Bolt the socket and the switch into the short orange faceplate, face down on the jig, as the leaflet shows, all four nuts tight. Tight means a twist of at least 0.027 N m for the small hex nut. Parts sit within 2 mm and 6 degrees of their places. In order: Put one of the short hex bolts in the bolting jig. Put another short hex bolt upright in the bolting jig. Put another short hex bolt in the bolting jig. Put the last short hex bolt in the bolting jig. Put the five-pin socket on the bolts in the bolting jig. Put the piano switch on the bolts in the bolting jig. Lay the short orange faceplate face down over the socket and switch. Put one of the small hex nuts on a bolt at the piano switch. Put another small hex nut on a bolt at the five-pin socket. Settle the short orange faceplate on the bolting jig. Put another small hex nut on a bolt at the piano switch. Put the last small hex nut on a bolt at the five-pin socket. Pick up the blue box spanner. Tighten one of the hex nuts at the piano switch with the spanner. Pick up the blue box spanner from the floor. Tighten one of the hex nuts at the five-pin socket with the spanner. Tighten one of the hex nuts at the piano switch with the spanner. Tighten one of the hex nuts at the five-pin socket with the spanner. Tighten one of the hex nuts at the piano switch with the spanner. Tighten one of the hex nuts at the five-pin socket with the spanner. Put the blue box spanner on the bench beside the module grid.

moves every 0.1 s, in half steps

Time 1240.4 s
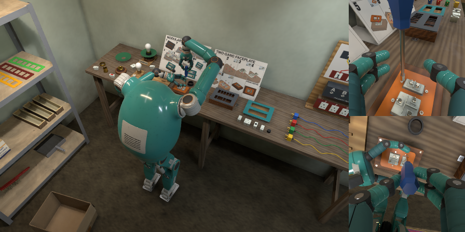C548 R521785631501600502600499495015t500485646i512517646m488515646e563730568 L518817631593534489488500401050t500534645i512467647m488467647e401822607

R500500497500390497500
R499498499501388499500
R499500499500388500500
R501500499501388499500e506510500
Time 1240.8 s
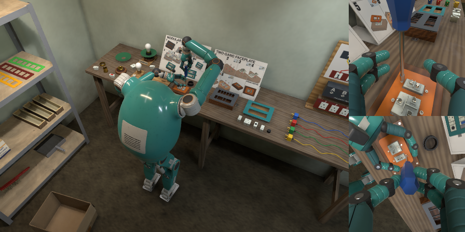C548 R521785630499600503571499571014t500485646i512517646m488515646e564733568 L518817631593534489488500401050t500534645i512467647m488467647e401822607

R501500499501388499500i500487495
R501500499501388499500
R501502499500388497500
R500500500501388499500e500508503
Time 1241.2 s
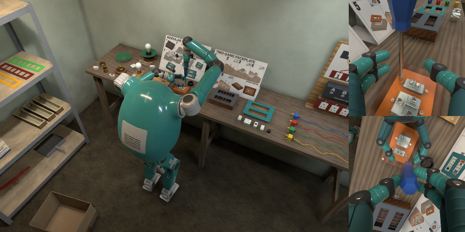C548 R521785630498600503494497600014t500485646i512517646m488515646e566736568 L518817631593534489488500401050t500534645i512467647m488467647e401822607

R500500500500388500500
R503498500501388499500
R503500500501388499500
R501500501501386499500e496504504
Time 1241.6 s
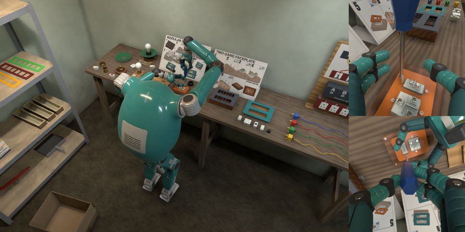C548 R522785630496600501422496562014t500485646i512517646m488515646e566738569 L518817631593534489488500401050t500534645i512467647m488467647e401822607

R501500501500386497500
R499500501501388499500
R499502501501388499500
R501500501501388499500e496502504
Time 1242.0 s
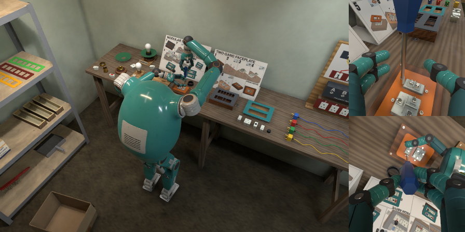C548 R521785630496600499400496493014t500485646i512517646m488515646e564740570 L518817631593534489488500401050t500534645i512467647m488467647e401822607

R501498501501388499500
R501498501501388499500
R499498501501386499500
R499502501501388499500e494500503
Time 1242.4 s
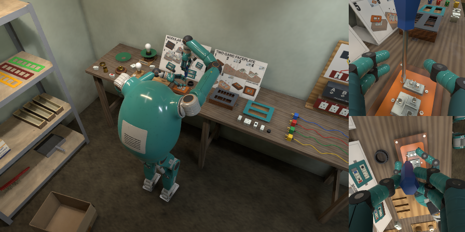C548 R522785631498600498448497415014t500485646i512517646m488515646e563741571 L518817631593534489488500401050t500534645i512467647m488467647e401822607

R499500501501388499500
R499498501501388499500
R497502500501396499500
R500500500501436499500
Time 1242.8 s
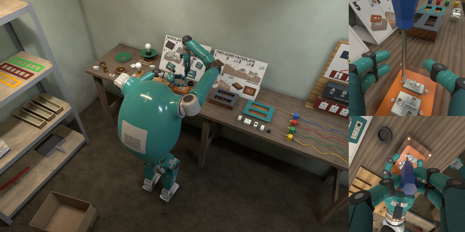C548 R521785631500600499527498404014t500485646i512517646m488515646e563742571 L518817631593534489488500401050t500534645i512467647m488467647e401822607

R500500500500476500500
hold
R500500500
hold
R500502500
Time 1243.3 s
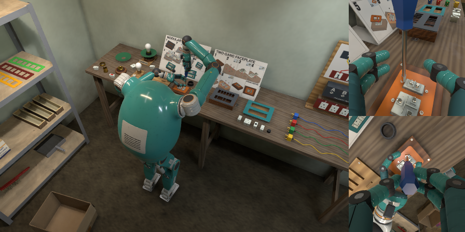C548 R521785631500600499537499407014t500485646i512517646m488515646e563742571 L518817631593534489488500401050t500534645i512467647m488467647e401822607

R500504503501500499500
R500504503
R500504500500506500500
R500504500500544500500e503496497
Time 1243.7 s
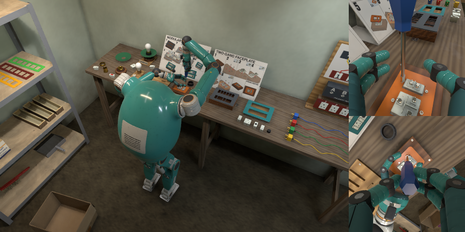C548 R521785631501600499531499405014t500485646i512517646m488515646e563742571 L518817631593534489488500401050t500534645i512467647m488467647e401822607

R503502500499588501500
R504502498499608501500
R504502498499612501500e504496496
R503504497499614501500
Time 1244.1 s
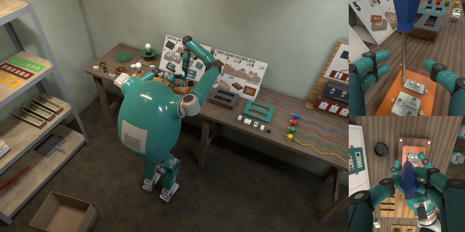C548 R522785631499600498454498411014t500485646i512517646m488515646e563741571 L518817631593534489488500401050t500534645i512467647m488467647e401822607

R501504499499614501500
R501502499499612501500e507496496
R501502499499612501500
R500502497499612501500
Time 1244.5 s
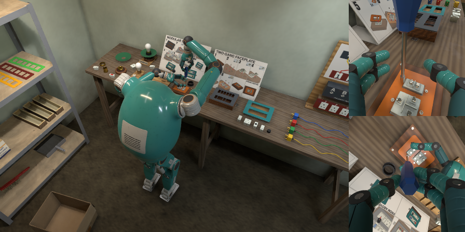C548 R522785630497600498403497476014t500485646i512517646m488515646e564740570 L518817631593534489488500401050t500534645i512467647m488467647e401822607

R500502497500612500500e507492493
R500504497500612500500
R498502496499612501500
R497504497499612501500e506492494
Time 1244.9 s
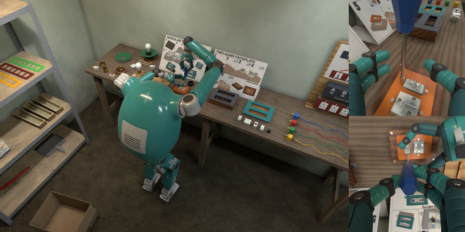C548 R522785630497600500412498547014t500485646i512517646m488515646e566739569 L518817631593534489488500401050t500534645i512467647m488467647e401822607

R499504499499612501500
R499502499499614501500
R497502500499612501500t500512495m500495499e501490496
R497504500499612501500
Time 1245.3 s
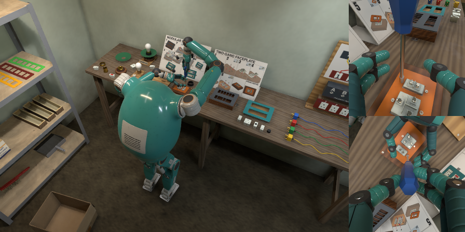C548 R521785630497600501487498599014t500485646i512517646m488515646e566737568 L518817631593534489488500401050t500534645i512467647m488467647e401822607

R497502500499612501500
R499502501499612501500e497486497
R497504503500612500500
R497504503500614500500
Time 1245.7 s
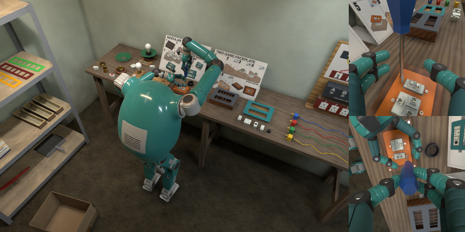C548 R521785630499600502557499582014t500485646i512517646m488515646e565734568 L518817631593534489488500401050t500534645i512467647m488467647e401822607

R497504503499612501500
R500502503499612501500e492484500
R500504503499612501500
R500504503499612501500
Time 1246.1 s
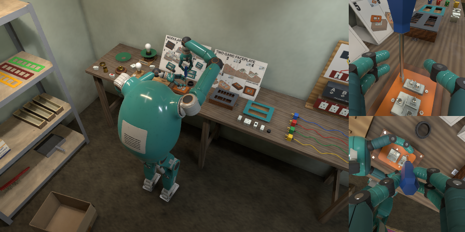C548 R521786631500600502600500501014t500485646i512517646m488515646e563731568 L518817631593534489488500401050t500534645i512467647m488467647e401822607

R501504501499604501500
R501504501500566500500
R501504501500524500500
hold
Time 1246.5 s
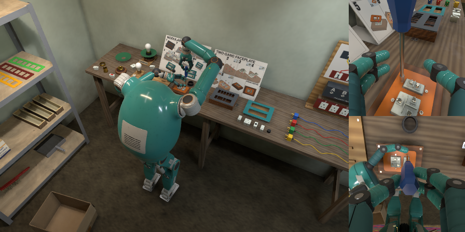C548 R521786631501600501592500462014t500485645i512517646m488515646e563730568 L518817631593534489488500401050t500534645i512467647m488467647e401822607

hold
R500500500500500500500
R500496500500492500500
R500496500500454500500e501496499
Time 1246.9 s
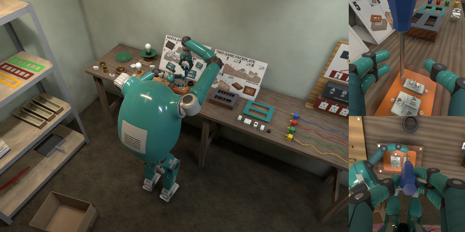C548 R521785631501600501593500463014t500485646i512517646m488515646e563730568 L518817631593534489488500401050t500534645i512467647m488467647e401822607

R499498499501412499500
R500498497501392499500
R500498497501388499500
R500500497501388499500e507510498
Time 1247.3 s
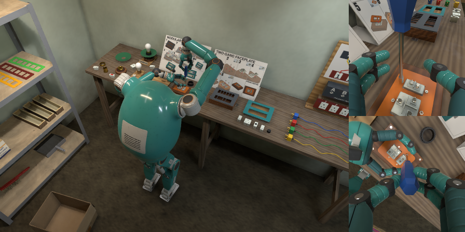C548 R521785630500600502589499545014t500485646i512517646m488515646e564732568 L518817631593534489488500401050t500534645i512467647m488467647e401822607

R501500499501388499500
R501498499501388499500
R503502497499388499500
R503500497500388497500e503508500
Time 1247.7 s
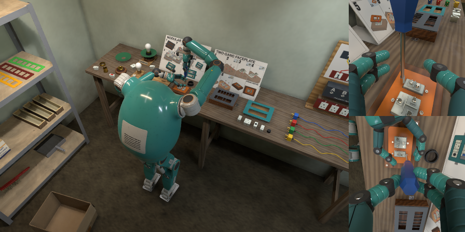C548 R521785630498600502526499597014t500485646i512517646m488515646e565735568 L518817631593534489488500401050t500534645i512467647m488467647e401822607

R501500499501388499500
R503500500501386499500
R503502500500386500500e500510503
R501500501501388499500
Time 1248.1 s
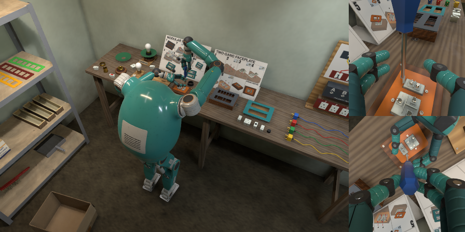C548 R522785630496600501444497583014t500485646i512517646m488515646e566737568 L518817631593534489488500401050t500534645i512467647m488467647e401822607

R503500503501388499500
R503500503500388497500
R501500501500388497500e494504506
R500500503501388499500
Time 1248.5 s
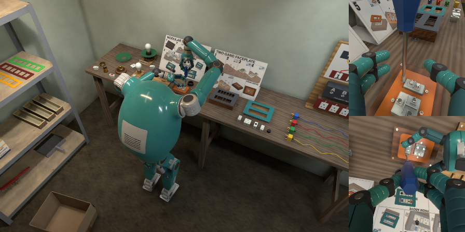C548 R522785630497600499401497514014t500485646i512517646m488515646e565739569 L518817631593534489488500401050t500534645i512467647m488467647e401822607

R500500503501388499500
R500498503501388499500e493502504
R500500503501388499500
R499500501501388499500
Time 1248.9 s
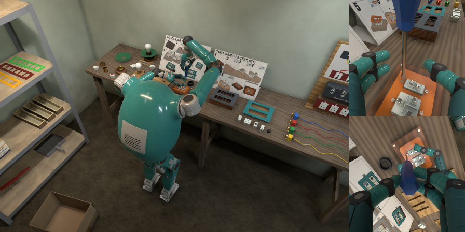C548 R522785631498600499417498444014t500485646i512517646m488515646e564740570 L518817631593534489488500401050t500534645i512467647m488467647e401822607

R499502501500388497500
R497500503501388499500e494498503
R497500503501388499500
R497498500501388499500
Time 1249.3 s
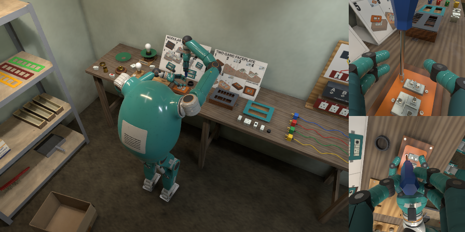C548 R522785631500600499487499401014t500485646i512517646m488515646e563741571 L518817631593534489488500401050t500534645i512467647m488467647e401822607

R497500500500394500500
R500500500500434500500
R500500500
hold
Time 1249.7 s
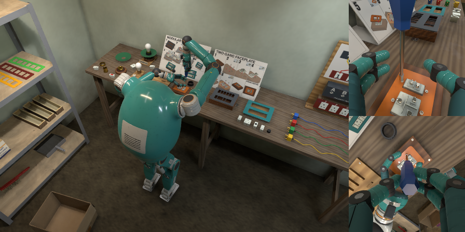C548 R521785631500600499536499407014t500485646i512517646m488515646e563742571 L518817631593534489488500401050t500534645i512467647m488467647e401822607

R500500500500500500500
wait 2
R499498499
R499498499499498501500
hold
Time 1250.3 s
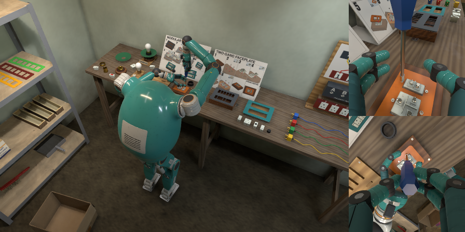C548 R521785631500600498537499407014t500485646i512517646m488515646e563742571 L518817631593534489488500401050t500534645i512467647m488467647e401822607

hold
hold
R497502500
R497504500
hold
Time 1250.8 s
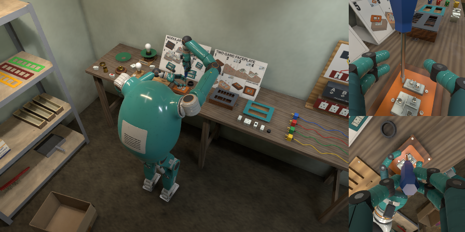C548 R521785631499600498537499407014t500485646i512517646m488515646e563743572 L518817631593534489488500401050t500534645i512467647m488467647e401822607

R500504500501508501500
R501504501501546501500e504496498
R503502500499588501500
R503502500499608501500
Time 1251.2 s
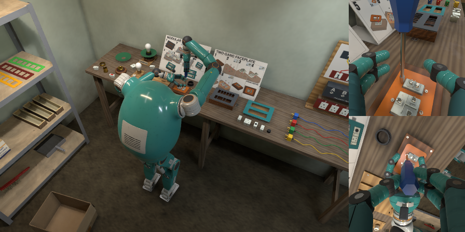C548 R521785631499600499495499400014t500485646i512517646m488515646e563742571 L518817631593534489488500401050t500534645i512467647m488467647e401822607

R503502500499614501500e504494496
R503504500499614501500
R501504499499612501500
R501502499499612501500
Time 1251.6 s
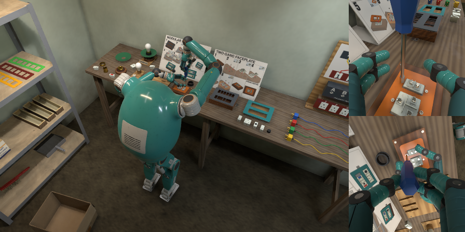C548 R521785631498600500422498438014t500485645i512517646m488515646e564741571 L518817631593534489488500401050t500534645i512467647m488467647e401822607

R501502499499612501500e506492494
R501502499499612501500
R500502497499612501500
R500504497499612501500m500494497
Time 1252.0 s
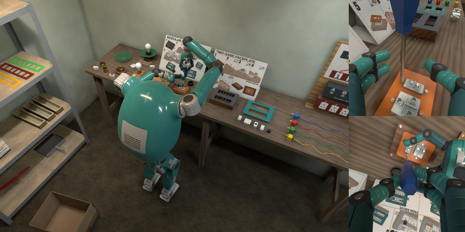C548 R522785631497600500400497507014t500485645i512517646m488515646e565740570 L518817631593534489488500401050t500534645i512467647m488467647e401822607

R501502499499614501500e504490496
R500502500499614501500
R499502499499612501500
R497502497499612501500e500490497
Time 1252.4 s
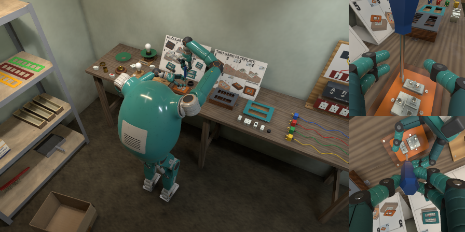C548 R521786630498600501448498585014t500485645i512517646m488515646e565738569 L518817631593534489488500401050t500534645i512467647m488467647e401822607

R499502499499612501500
R499502501500612500500
R499502501500612500500e497488500
R497502500499612501500
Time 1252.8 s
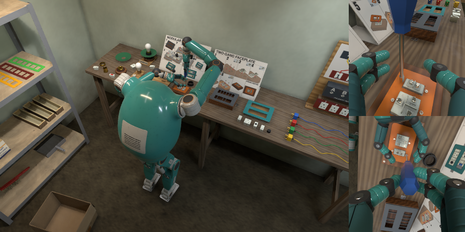C548 R521786630500600502529499596014t500485645i512517646m488515646e565736569 L518817631593534489488500401050t500534645i512467647m488467647e401822607

R500502500499612501500
R499502501499614501500e494490500
R499502501499614501500
R499502501500612500500
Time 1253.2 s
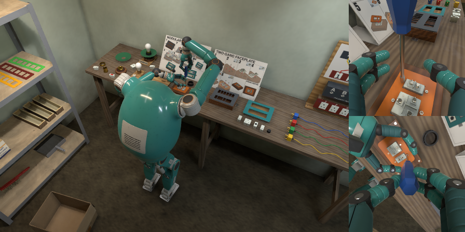C548 R521786630500600501591500541014t500485645i512517646m488515646e564734569 L518817631593534489488500401050t500534645i512467647m488467647e401822607

R499502501500612500500e494486500
R499502501499612501500
R501502501499604501500
R501502501499564501500
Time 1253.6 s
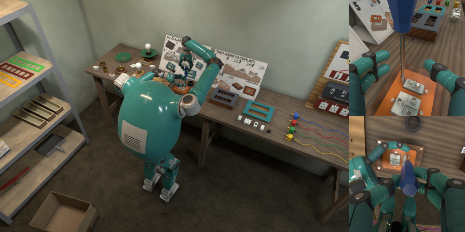C548 R521786631500600500596500472014t500485645i512517646m488515646e563732569 L518817631593534489488500401050t500534645i512467647m488467647e401822607

R501502501500524500500
hold
hold
R500498500
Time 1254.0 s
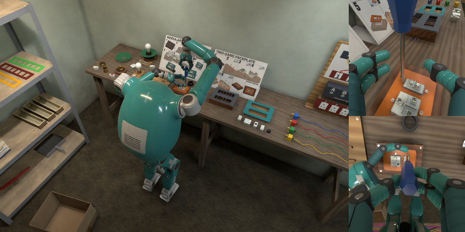C548 R521786631500600500592500461014t500485645i512517646m488515646e563731569 L518817631593534489488500401050t500534645i512467647m488467647e401822607

R500494500500492500500
R500494500500454500500e499496499
R499496499500412500500
R499498499501392499500
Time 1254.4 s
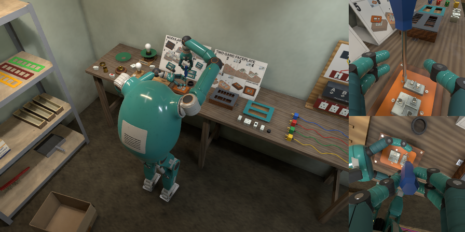C548 R521784631500600500600500494014t500485645i512517646m488515646e563731569 L518817631593534489488500401050t500534645i512467647m488467647e401822607

R501502499501388499500m500495499
R501500499501388499500e506508500
R501500499501388499500
R500500500501388499500
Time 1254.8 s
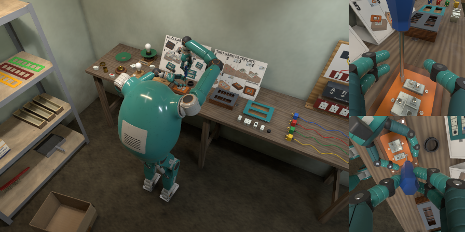C548 R521785630500600501571499570014t500485645i512517646m488515646e564734569 L518817631593534489488500401050t500534645i512467647m488467647e401822607

R501500499500388497500
R501500499500386497500e503506500
R500500500500388500500
R501498501500388500500
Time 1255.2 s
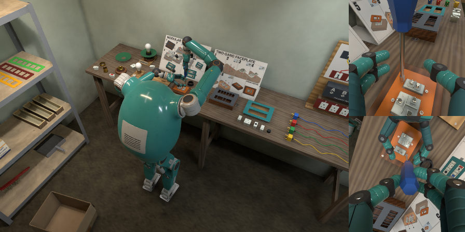C548 R521785630499600502484498599014t500485645i512517646m488515646e565736569 L518817631593534489488500401050t500534645i512467647m488467647e401822607

R501500501501388499500
R501500501501388499500e500504500
R500500500501386499500
R501500501501386499500
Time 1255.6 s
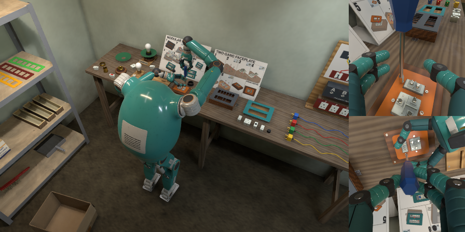C548 R521785630497600501415497553014t500485645i512517646m488515646e565738569 L518817631593534489488500401050t500534645i512467647m488467647e401822607

R501502501501388499500
R500498503501388499500e497504503
R500500500500388497500
R499500501501388499500
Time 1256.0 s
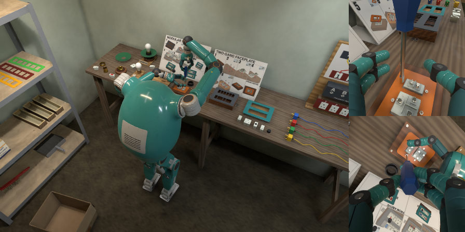C548 R522785631497600500402497482014t500485645i512517646m488515646e565740570 L518817631593534489488500401050t500534645i512467647m488467647e401822607

R499500501501388499500
R499500501501388499500e494500503
R499500501501388499500
R499498501501388499500
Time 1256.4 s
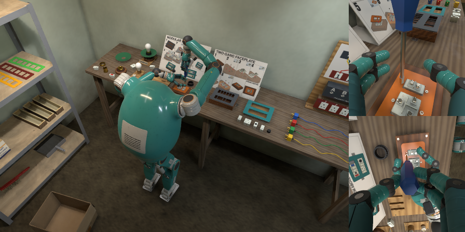C548 R521785631498600499457498410014t500485645i512517646m488515646e563741571 L518817631593534489488500401050t500534645i512467647m488467647e401822607

R500502500501386499500
R500500500501386499500e497500503
R499498499501396499500
R497498500501436499500
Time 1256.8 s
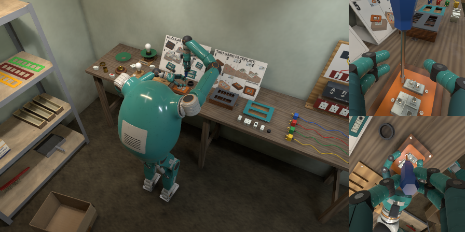C548 R521785631499600499533499406014t500485645i512517646m488515646e563742571 L518817631593534489488500401050t500534645i512467647m488467647e401822607

hold
R500500500500496500500
hold
hold
R503502500
